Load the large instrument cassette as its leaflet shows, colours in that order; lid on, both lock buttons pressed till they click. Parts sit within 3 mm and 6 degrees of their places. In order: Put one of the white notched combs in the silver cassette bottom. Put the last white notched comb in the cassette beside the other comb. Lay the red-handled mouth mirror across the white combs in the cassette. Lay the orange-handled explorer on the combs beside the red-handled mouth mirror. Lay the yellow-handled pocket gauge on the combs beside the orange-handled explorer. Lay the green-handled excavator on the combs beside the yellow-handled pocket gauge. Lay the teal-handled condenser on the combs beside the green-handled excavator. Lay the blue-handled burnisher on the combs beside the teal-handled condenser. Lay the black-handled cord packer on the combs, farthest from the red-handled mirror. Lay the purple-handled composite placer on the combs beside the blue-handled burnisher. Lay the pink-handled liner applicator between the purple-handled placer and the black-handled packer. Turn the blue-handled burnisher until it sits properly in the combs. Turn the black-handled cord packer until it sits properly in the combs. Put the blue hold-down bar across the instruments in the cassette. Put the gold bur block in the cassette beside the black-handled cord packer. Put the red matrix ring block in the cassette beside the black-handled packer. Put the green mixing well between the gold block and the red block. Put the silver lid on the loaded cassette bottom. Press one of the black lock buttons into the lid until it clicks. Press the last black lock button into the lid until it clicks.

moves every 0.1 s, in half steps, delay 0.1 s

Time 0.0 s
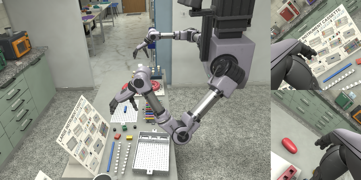C530 R496672686500600500400500507096t515488623i526605624m505606625r484606622l460602603e599626661 L471656472500600500600500493096t515512623i526395624m505394625r484394622l460398603e534671438

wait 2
Lr501511501l501502501
Lr504542494l505524507
Lr505563467l511553495
Lr504551447l512561467
Lr501523457l507539454
Lr500504478l502511465
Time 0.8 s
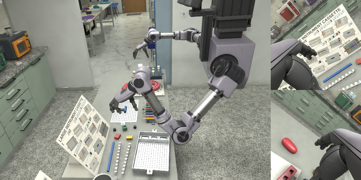C530 R496672686500600500400500507096t515488623i526605624m505606625r484606622l460602603e599626661 L471656472500600500600500493096t515512623i526395624m505394625r489457592l471451598e534671438

Lr500501493l499498484
Lr500500495l500499494
Lt500497501i500503501m500504500l500500496
L500498500t500493501i499507501m500507500
Lt500490501i499510501m500510500r500500499
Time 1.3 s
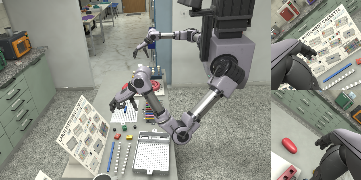C530 R496672686500600500400500507096t515488623i526605624m505606625r484606622l460602603e599626661 L471656472500600500600500493096t515512623i526395625m505394625r489460567l473462560e534671438

Lt500489501i499510500m500511500
Lt500490500i499510500m500511500
Lt500489500i499510500m500511500
Lt500489500i499511500m500511500
Lt500489500i499510500m500511500
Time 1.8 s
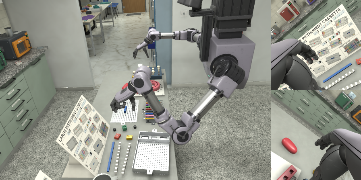C530 R496672686500600500400500507096t515488623i526605624m505606625r484606622l460602603e599626661 L471656472500600500600500493070t515496625i524412626m505411625r489460566l473462559e534671438

R500496500 L500494500t500489500i499510500m500511500
R500482500e500482500 L500482500t500490500i499510500m500511500e500482498
R500464500e500464500 L498464500t500491500i499511500m500511500e502464499
R500450500e500450500 L498452500t500491500i499511500m500511500e500452498
R500448500e500448500 L500448500t500490500i499506500m500505500e496450499
